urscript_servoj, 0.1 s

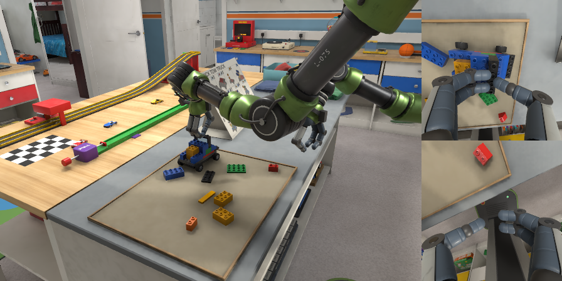R joints -36 -16 132 27 -86 140, 302 1 118, 0 0 -100, -14 -99 0, 21, tips 0 -19 130, 12 18 131, -12 18 131. L joints -4 29 74 43 -91 105, 648 93 105, 3 -6 -100, 9 -99 6, 3, tips 0 11 130, 12 -10 131, -12 -10 130. Torso joints 616. Base. Camera -46 802 533, 62 -67 -41, -74 -67 -3
servoj([-0.6299, -0.2709, 2.2958, 0.4762, -1.5054, 2.4387]) # right
rq_move(213) # right
set_thumb([0.000, -0.019, 0.130]) # right
set_index([0.012, 0.018, 0.131]) # right
set_middle([-0.012, 0.018, 0.131]) # right
servoj([-0.0782, 0.5013, 1.2866, 0.7440, -1.5959, 1.8286]) # left
rq_move(249) # left
set_thumb([0.000, 0.011, 0.130]) # left
set_index([0.012, -0.010, 0.131]) # left
set_middle([-0.012, -0.010, 0.130]) # left
set_torso([0.616])
set_base([0.000, 0.000, 0.0000])

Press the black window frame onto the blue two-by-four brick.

servoj([-0.6286, -0.2697, 2.2949, 0.4770, -1.5066, 2.4382]) # right
set_thumb([0.000, -0.020, 0.130]) # right
set_index([0.012, 0.019, 0.131]) # right
servoj([-0.0239, 0.4776, 1.2570, 0.8951, -1.5638, 1.7559]) # left
rq_move(255) # left
set_thumb([0.000, 0.007, 0.128]) # left
set_index([0.012, -0.006, 0.129]) # left
set_middle([-0.012, -0.007, 0.129]) # left
set_base([0.000, 0.000, -0.0002])
